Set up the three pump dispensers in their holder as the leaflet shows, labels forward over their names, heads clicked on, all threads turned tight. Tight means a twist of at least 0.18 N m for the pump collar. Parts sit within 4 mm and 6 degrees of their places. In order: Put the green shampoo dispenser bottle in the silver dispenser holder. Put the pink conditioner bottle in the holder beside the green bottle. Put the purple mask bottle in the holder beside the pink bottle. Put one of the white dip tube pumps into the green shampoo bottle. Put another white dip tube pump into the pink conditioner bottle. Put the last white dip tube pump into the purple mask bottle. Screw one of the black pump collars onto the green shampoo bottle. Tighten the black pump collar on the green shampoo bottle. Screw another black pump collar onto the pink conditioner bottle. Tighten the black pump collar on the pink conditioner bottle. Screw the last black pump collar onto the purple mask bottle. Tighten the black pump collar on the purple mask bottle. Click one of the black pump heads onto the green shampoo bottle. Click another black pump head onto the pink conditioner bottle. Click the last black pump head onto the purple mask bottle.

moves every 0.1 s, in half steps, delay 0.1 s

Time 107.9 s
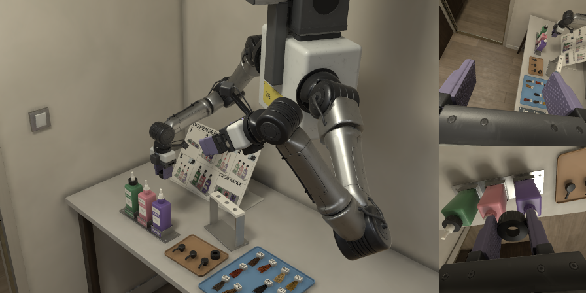C528 R447767700500600500579500439038e509695745 L500633514436551557565497576094e579675485

R473492514500438500500
R473494512500438500500
R470496510500438500500
R470500508500436500500
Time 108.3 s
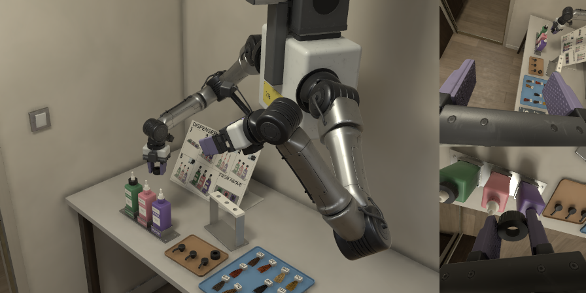C528 R440765702500600500599500483038e503690746 L500633514436551557565497576094e579675485

R470504506500436500500
R470512502500436500500
R472518498500438500500
R478526493500446500500
